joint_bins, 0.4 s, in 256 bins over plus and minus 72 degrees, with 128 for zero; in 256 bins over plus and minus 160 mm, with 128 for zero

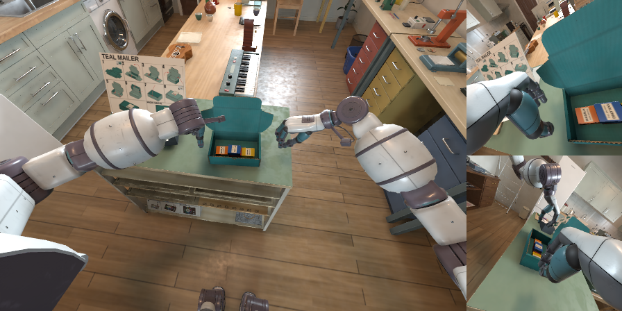R joints 45 41 -35 100 92 -68 -54, 622 -123 929, 3 26 -97, 11 96 26, 0, tips 21 50 153, 30 65 155, 6 63 154. L joints 53 50 -57 121 22 -93 82, 615 221 920, 0 -1 -100, -90 -44 0, 52, tips 21 -22 153, 30 -94 154, 5 -94 154. Torso joints 537. Base. Head 8 55. Camera 140 10 1504, 57 8 -82, 14 -99 0

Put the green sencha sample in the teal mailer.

128 128 128 128 128 128 128 0 128 128 128 128 128 128 128 128 128 121 141 137 126 133 124 143 111 128 128 128 128 128 128 128 128 128 128 128 128 128 128 128
